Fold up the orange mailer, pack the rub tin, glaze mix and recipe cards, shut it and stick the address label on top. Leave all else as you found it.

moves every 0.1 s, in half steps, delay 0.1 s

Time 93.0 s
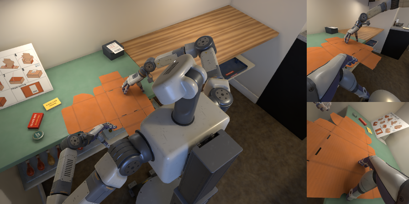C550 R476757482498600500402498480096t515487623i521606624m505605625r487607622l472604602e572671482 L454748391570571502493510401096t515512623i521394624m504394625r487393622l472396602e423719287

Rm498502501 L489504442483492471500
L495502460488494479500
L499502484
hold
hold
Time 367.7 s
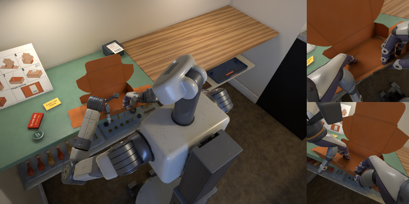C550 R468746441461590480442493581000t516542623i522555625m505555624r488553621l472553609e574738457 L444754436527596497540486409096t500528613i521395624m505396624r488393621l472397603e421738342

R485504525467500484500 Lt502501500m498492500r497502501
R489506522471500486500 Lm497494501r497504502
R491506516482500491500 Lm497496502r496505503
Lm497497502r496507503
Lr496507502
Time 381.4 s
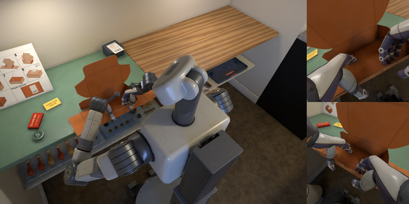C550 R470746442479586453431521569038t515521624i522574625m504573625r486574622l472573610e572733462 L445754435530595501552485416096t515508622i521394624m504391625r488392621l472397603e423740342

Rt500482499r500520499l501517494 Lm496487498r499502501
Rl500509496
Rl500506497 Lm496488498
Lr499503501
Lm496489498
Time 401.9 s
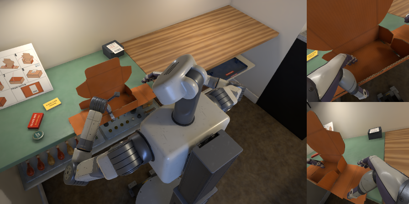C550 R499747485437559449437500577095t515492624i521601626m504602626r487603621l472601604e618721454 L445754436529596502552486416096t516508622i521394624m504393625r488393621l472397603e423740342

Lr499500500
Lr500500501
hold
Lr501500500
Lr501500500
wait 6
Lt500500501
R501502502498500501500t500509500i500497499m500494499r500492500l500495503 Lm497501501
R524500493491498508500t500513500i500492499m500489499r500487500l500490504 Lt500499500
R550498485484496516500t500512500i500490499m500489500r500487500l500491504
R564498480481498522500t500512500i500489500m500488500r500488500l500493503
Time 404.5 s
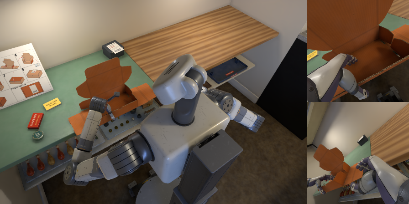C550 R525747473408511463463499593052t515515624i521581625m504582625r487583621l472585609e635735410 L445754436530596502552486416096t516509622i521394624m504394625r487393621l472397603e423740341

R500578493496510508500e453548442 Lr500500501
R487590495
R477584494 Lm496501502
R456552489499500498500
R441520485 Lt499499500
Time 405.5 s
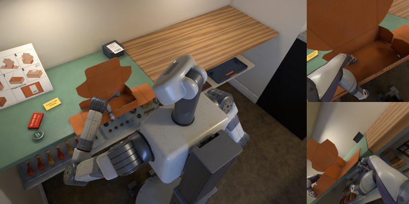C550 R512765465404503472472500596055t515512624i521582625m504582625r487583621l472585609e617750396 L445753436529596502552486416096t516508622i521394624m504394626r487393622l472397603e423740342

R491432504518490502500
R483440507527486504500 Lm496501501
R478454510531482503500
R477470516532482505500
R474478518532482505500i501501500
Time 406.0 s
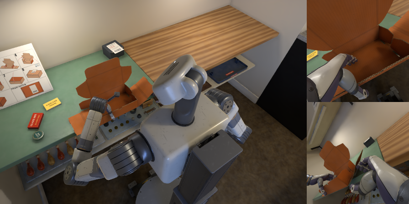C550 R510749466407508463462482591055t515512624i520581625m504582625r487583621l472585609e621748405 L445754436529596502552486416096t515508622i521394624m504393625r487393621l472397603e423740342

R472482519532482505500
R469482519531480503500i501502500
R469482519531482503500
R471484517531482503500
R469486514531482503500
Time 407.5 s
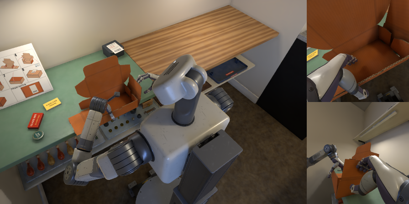C550 R489737472430543443439423516056t515512624i521583625m504582625r487583621l472585609e590749440 L445754436529596502552486416096t515508622i521394624m504394625r488392621l472397603e423740342

R466498499532482505500
R467498498532482505500 Lt500500501
R466498496533482502500
R461502493532482500500
R457506486532482500500i500500501 Lt500498500m496501501
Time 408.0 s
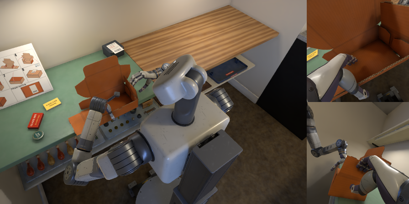C550 R481736470438557447442420482056t515512624i521584625m504582625r487583621l472585609e579745449 L445754436529596502552486416096t515510622i521394624m504394625r488393621l472397603e423740342

R454512478529484500500i499499500
R456516474526486499500i500499500
R470512484516492499500m500503501
Rm500504501
R495506503
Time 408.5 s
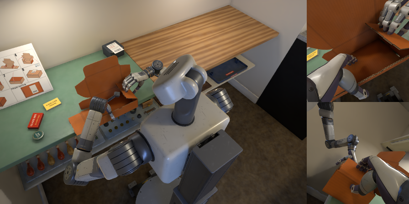C550 R472738465444569454447428456055t515512624i521582625m504581625r487583621l472585609e570742453 L445754436529596502552486416096t516509622i521394624m504394625r488393621l472397603e423740342

hold
hold
hold
Rm501502501 Lr500499501
hold
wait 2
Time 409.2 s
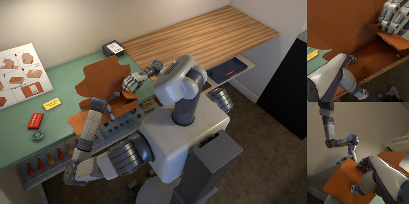C550 R472738465444569454447428456056t515512624i521582625m504583625r487583621l472585609e570742453 L445754436529596502552486416096t516508622i521394624m504393625r488393622l472397603e423740342

Rm500500501 Lr499500500
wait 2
Rm499500500
hold
Rm499500500
R495504503m500499500 Lr499499499
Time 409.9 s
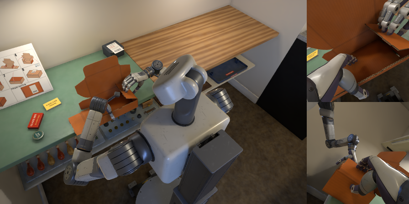C550 R472738465444569454447428456056t515511624i521582625m504583626r487583621l472585609e570742453 L445754436529596502552486416096t516508622i521394624m504393625r488393622l472397603e423740342

hold
Rm500499499 Lm497501502
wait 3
Rm500498500 Lr501501501
Rt499500501
hold
hold
Rm500497501
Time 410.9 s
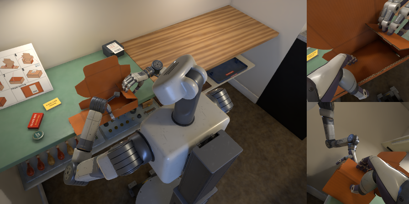C550 R472738465444569454447428456057t515511625i521582625m504583625r487583621l472585609e571742453 L445754436529596502552486416096t516508622i521394624m504394625r487392622l472397603e423740342

Ri500499500m500499501r500496500l500497500
Rt500507499i500496500m500498500r500495500l500495500
hold
Rt500507499i500496500m500497499r500497500l500497500
Rt500507499i500497499m500496499r500497500l500497500
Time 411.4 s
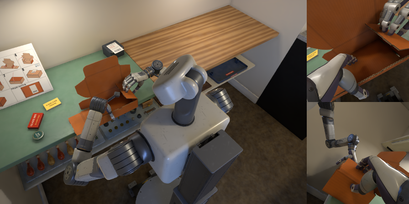C550 R472738465444569454447428456053t515513624i521579625m504583625r487578621l472580609e571742453 L445754436529596502552486416096t516508622i521394624m504394625r487393622l472397603e423740342

Ri500497500m500496500r500497500l500497500 Lr500502500
Rm500496500r500497500
Rt500504500i500500501m500497500
Rt500503500i500501500
Rt500502500
Rt500502500m500499500
Rt500501500i500501500 Lr500499500
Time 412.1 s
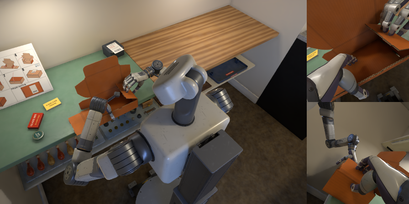C550 R472738465444569454447428456050t515514624i521577625m504580625r487574621l472577609e571742453 L445754436529596502552486416096t516508622i521394624m504394625r488394622l472397603e423740342

hold
Ri500501500
hold
Rt500501500
hold
Lr500499500
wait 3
R492508503509502492500t500505500i500499500m500499500
R491512501518506483500t500508499i500497499m500498500
R491514504523506480500t500508499m500497500l500499500
R491516504524506479500t500507499i500496500r500499500l500498500e513480523
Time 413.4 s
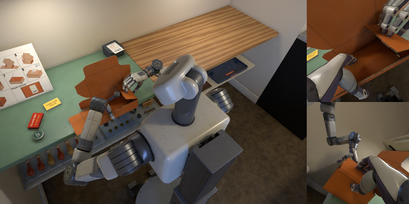C550 R472739465448575460442434452048t515516624i521577625m504580625r487574621l472577609e572741454 L445754436529596502552486416096t516508622i521394624m504394625r488393622l472397603e423740341

R491516504525506480500t500505500m500497500r500498500l500498500e513478523
R492518506526506482500t499505500i500496500m500497500l500498500
R493518507528506488500i500495500m500497500r500498500l500498500 Lm497501501
R495520506530506491500t499504500i499494500m500497500r500498500l500497500
R495518506533506495500r500498500
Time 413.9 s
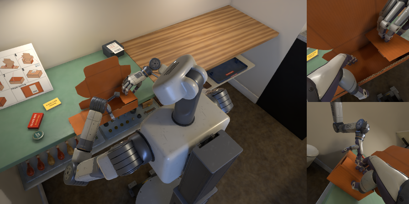C550 R472743466459589483430457443039t516523624i522576625m504576625r487572621l472574609e575736459 L445754436529596502552486416096t516508622i521394624m504393625r488393622l472397603e423740342

R494518509533504495500t500504500i499494499m500498500r500497500l500497500
R495520511532504497500i500494499m500498500
R496522512532504500500i500494499
R498522511531506506500 Lr499500500
R499524513531506510500
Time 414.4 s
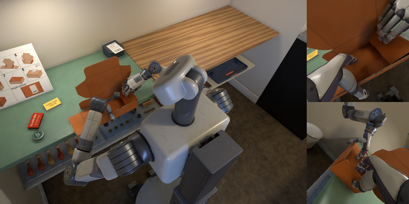C550 R471746468461591511427477436031t516527624i521573625m504572625r487568621l472570609e578735460 L445754436529596502552486416096t516508622i521394624m504393625r488392621l472397603e423740342

R500524514530504511500 Lm497502502
R498524516528502512500 Lr499501500
R496518512517502508500t500504499i500493500m500497500r500497500l500497500
Rt500505499
R497506507502500499500t500506499i500492499m500497500
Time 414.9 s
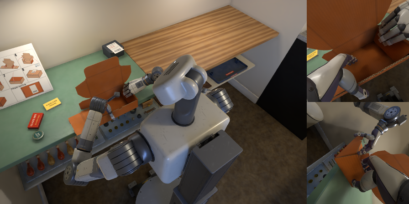C550 R471750470453582533427485434029t516528624i521572625m504571625r487568621l472570609e584738456 L445754436529596502552486416096t516508622i521394624m504393625r488393621l472397603e423740342

Rt500507498i500491498m500496499r500497500l500497500 Lt499499500
R496504505t500507498i500491498m500496499 L496504505500500500500
Rt500506498i499491498m500496499r500497500l501497500
Rt501507498
Rt501509498i500492498m500498500l500499500 Lm501500499r501500500
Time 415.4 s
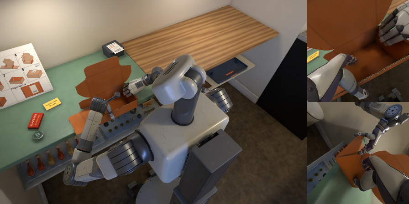C550 R471750471453582534427486434017t516534622i521567625m504565624r488563621l472565609e584738456 L444754437528596504552488415096t515508622i521394624m502395627r487393621l472397603e423740341

R500502500t501511497i500491498m500498500r500499500l500499500 Lm502500499
R500502500498500501500t501512497i500490498m500497500
Rt501513495i500488497m500497499r500498500l500498500
Rt502515495i500487497m500496499 Lm501500500
Rt502516495 Lm501501500
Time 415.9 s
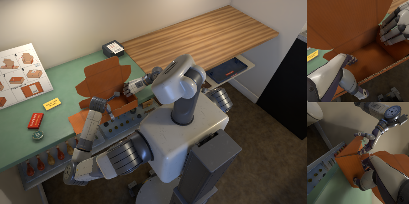C550 R471750471453581534426485434015t515535623i521566625m504564624r488561621l472563609e585738456 L444754437529596503552487416096t515508622i521394624m503393625r488393621l472397603e423740341

Rt502517494i499486496m500495499r500499500l500499500
R498506501503500501500t502519493i499485496r500498500l500499500 L502508499496500498500m501501500
R496516505512500507500t502520492i499484495m500494498l500498500 L502518496491502494500
R496524508517500510500t503522491i499484495 L503528493489502491500m501501501
R496524508512500507500t503523491i499483495r500496499 L504530495t501500500r499501501
Lt500503501m500504502
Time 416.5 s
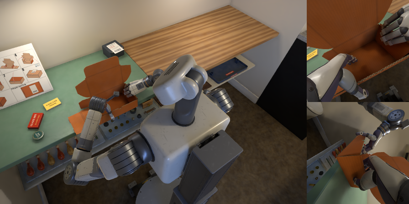C550 R471750471448576540427486433014t515535623i521566626m504563625r487560622l472560609e586739454 L444754436530595501552485416096t515508622i521394624m505390624r489390620l472397603e423740342

Rt504524489i500482494m501493497 Lt500504501r498504502
Rt504525489i500481494r501496499 Lm499506503
Rt504526488 Lt500501500r498505502
Lm499507503
R495518511t504528487i499479493m500492497r500497499 Lt500498501m499508503r497506502
R495514511 Lt500497501m499508503
R496510512t504529486i499478492 Lm499509503r498507502
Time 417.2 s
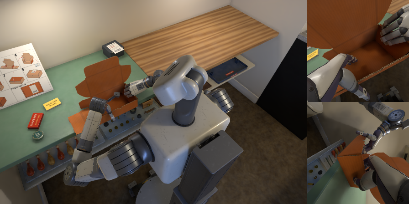C550 R471750471448575540428486432014t516535623i521566626m504563625r487559622l472560609e587740454 L444754436529596502552486416096t515515622i521394624m505391624r488391621l472397603e423740341

R496504512t504530485m500491496 Lt500495501r498507502
R496500512 Lt500496501m499510503
Rt504532484i500476491m501490496
Lt500498501
Rt504533483i499475491r501496498 Lm499509503
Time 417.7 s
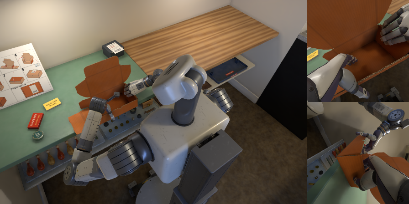C550 R471750471449576540428486432013t516536622i521566626m504563625r487559622l472560609e587739455 L444754436529596503552487416096t515512623i521394624m504393625r488393622l472397603e423740341

Rt504534482m500490495
Rt504535481i499475490m500489495 Lt500496501
Ri500474490r501494498 Lr498505501
Lm498511502
hold
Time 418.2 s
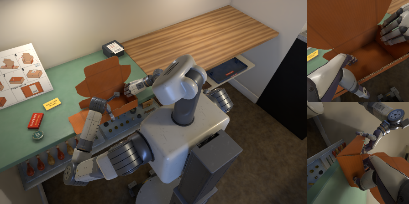C550 R471749472448576540428486432013t517536623i523565626m504562625r488558622l472560609e587739455 L444754436529596503552487416096t516511623i521394624m504393625r487394622l472397603e423740341

Lt499498500
Lt499497500
Lr498503501
Lm498510502
hold
Lr499502501
hold
hold
Lt500499500m498511502r499501501
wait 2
Lr499501501
Lr499500501
Lt500499500
hold
Lt500501500
Lt500504500r498500500
Lt500504500m498509502
Lt500503500r498499500
Lt500501500
hold
Lm498509502r499499500
Lm498508502
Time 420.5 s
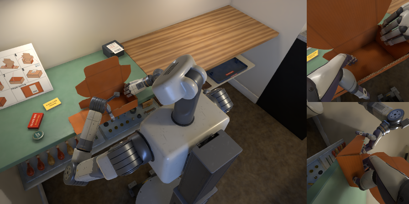C550 R471749472448576540427486433013t518536623i524565626m504562625r488558622l472560609e587739454 L444754436529596503552487416096t515512623i521394624m504394625r487394622l472397603e423740341

Lt500499500
Lt500498500r499499499
Rt502535481i496473489r500496498 Lt500498500
Lt500498500r499498499
Lt499498500
Lm498507502r499498500
R502506506502500499500 Lt500497501r499498500
Rt500536480i493472488
Lm497507502
Lm497507502r499498500
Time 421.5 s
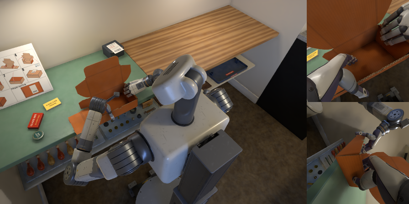C550 R471749472448575540427486433013t518536623i523565626m504561624r488558621l472560609e587739454 L444754436529596503552486416096t515508623i521394624m504394625r487393621l472397603e423740341

Rt502535481i499474489r501495498
Lt501500500m498507503
hold
Ri495472488m501490495r500496499
Lm498506502
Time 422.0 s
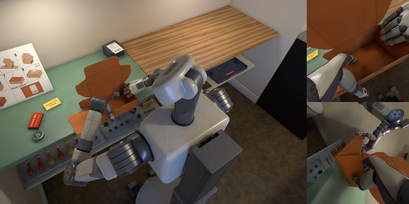C550 R470749472448575540427486433013t518535623i526565626m504561624r488558621l472560609e587739454 L444754436529596503552487416096t516508623i521394624m504394625r487393622l472397603e423740341

hold
Rt501535481i503477491r501495498
hold
Lt499500499
Ri500475490 Lt499500499
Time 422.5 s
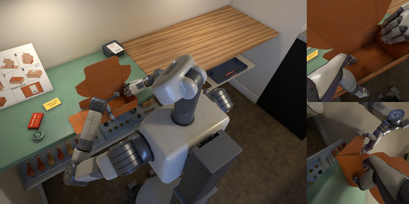C550 R471749472448575541428486432012t518536623i520564626m505562624r488558622l472560609e587739454 L444754436529596503552487416096t516508623i521394624m504394625r487393622l472397603e423740341

R500506507 Lt499500500
Lt500504500
Lm497505502
Lt500503500
Lr500499500
hold
Rt498535481i498474489
Lt500499500
Lt500498500
hold
hold
Lt500501500
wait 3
Lm497505502
hold
hold
Rt497535481i499475489 Lm497504502
hold
hold
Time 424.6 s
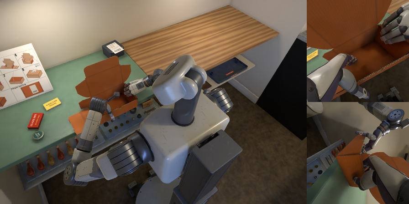C550 R471749472448575540427486433012t517536623i519564625m505562624r488558622l472560609e587739454 L444754436529596503552487416096t515512623i521394624m504394625r487393622l472397603e423740341

hold
Lr500500499
hold
Rt499533483i502476490r500496499
R496504505497504492500t498517494i501488497m500495498r500498499
R491506501492510481500t500499500i500501500m500501500r500501500 Lr500500501
R486508500490514471500t500498500i500502500m500502500r500503500l500503500
R483510497487516467500t500497499i499505500m500505500r500505500l500505500
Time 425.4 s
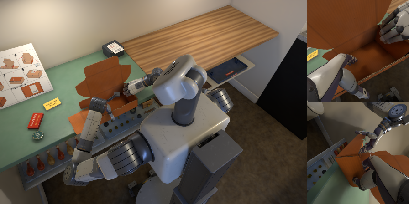C550 R470750471456581540424491436016t516533623i518565625m504563624r488559622l472560609e584739456 L444754436529596503552486416096t515512623i521394624m504394625r487393621l472397603e423740341

R482510498489514466500t500490500i500509500m500510501r500510500l500511500
R483512500489510466500t500490501i501509500m500511501r500511500l500510500
R485510503491510465500t500491501i502507500m500505501l500509500 Lm498504503r500501500
R486510505491510465500t500496500i503503499m500500501
R487510506492508467500t499500500i503501499m500498500 Lt500499500
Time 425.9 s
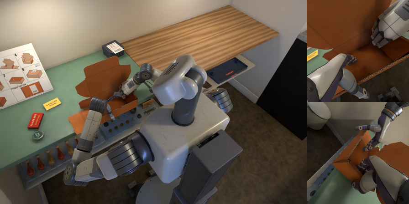C550 R468752470488593535417510445040t515520624i519577625m504574625r488572622l472573609e569734461 L444754436529596503552487416096t515513622i521394624m504394625r487393621l472397603e423740341

R490510507490508468500t500502500i503499500 L502530496
R495508506493506476500i501495501 Lt500498500
Rm500499500 Lt500497500
Lt500496500
Lm498503502
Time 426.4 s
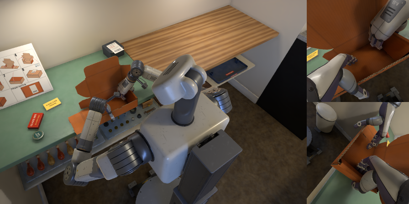C550 R468753470508595531418524448036t515522624i521574626m504572625r488572622l472575609e557729463 L444754436529596503552487416096t515510622i521394624m504394625r487394622l472397603e423740341

Ri499497500 Lt500499501
Ri499497499
hold
R499502506i500497499
Lt500498500m497503502
hold
Ri500497500
Lr500499500
hold
Ri500497499
hold
Ri500497499
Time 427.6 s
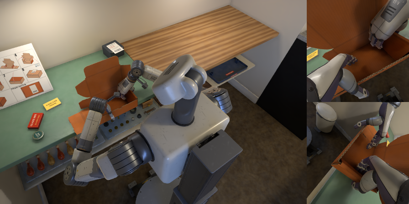C550 R468753471508595531418523448035t515522624i521572625m504572625r488572622l472575609e558729463 L444754436529596503552487416096t516508623i521394624m504394625r488393622l472397603e423740341

Ri500497500
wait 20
Ri501498499 Lm496502502
hold
hold
hold
Ri499498500
hold
hold
Lm497502502r500500501
hold
hold
hold
hold
hold
Lr500501499
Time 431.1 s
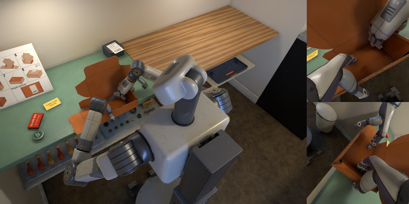C550 R468753471508595531418523448035t515522624i521572625m504572625r488572622l472575609e558729463 L444754436529596503552487416096t516508623i521394624m504393625r488393622l472397603e423740341

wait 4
Lm498503502
Rt500504500i500500501m500495500r500495500l500496500
R500504507501502497500i500501500
R503502508502502496500t500504500m500495500r500495500l500495500
R503502508502500496500t500504500m500500499r500495500l500495500
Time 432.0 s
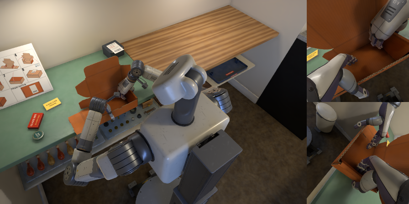C550 R468753471508595531418524448032t515524624i521572626m504570626r488568622l472572609e558729464 L444754436529596503552487416096t516508623i521394624m504394625r488394621l472397603e423740341

R503502508502500496500m500500499r500495500l500495500 Lm497502502
R503502508502502496500t500503500r500495500l500494500
R503500508502502496500t500503500r500500499l500494500
R503500508t500503500r500500499l500494500
R504502509501502497500t500503500m500499500l500494500 Lt501500500
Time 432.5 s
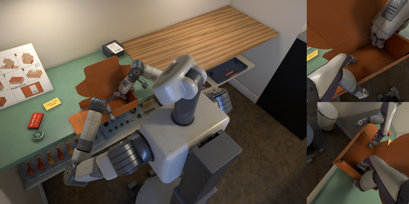C550 R470753472511594533418528449028t515529624i521573625m504571626r487566622l472563610e557728464 L444754436529596503552486416096t516508623i521394624m504394625r488393621l472397603e423740341

R504502509502502496500t500503500l500494500
Rt499503500i500499500m500498499r500499500l500494500
Rt499503500i500499500m500498499l501499499
Rt500503500 Lt499500500
Rt500499500i500499500m500499500r500499499l501502499
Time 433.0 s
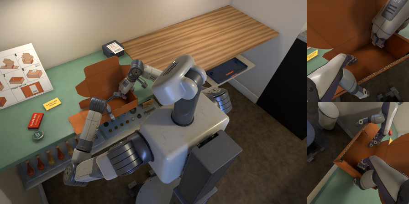C550 R470752472513593534419530450026t515533624i521575625m504573626r487569622l472558610e557727465 L444754436529596503552486416096t517508623i521394624m504394625r488393621l472397603e423740341

Rt501505498i500495499m500496499r500498499l500511500 Lr500499501
Rm500496499
Rl500508500
Rt500504499
Rt500505499m500495499 Lt499502501
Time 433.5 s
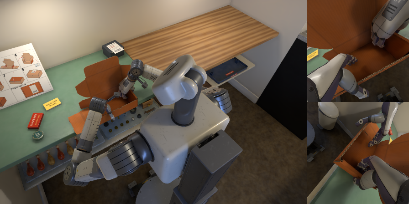C550 R470752472513593534419530450024t515535623i521574625m504574626r487569622l472569609e557727465 L444754436529596503552487416096t516509623i521394624m504393625r488393622l472397603e423740341

Rt500507498i500494499 Lt499503500r499500499
Rt501508498 Lt499503500
Rt501508497i500493499m500494498r501497499l500499500 Lm497503502
Rt501509497i500492499
Rt501510497
Rt501511497i499492499m500494499r500497499 Lt500497501
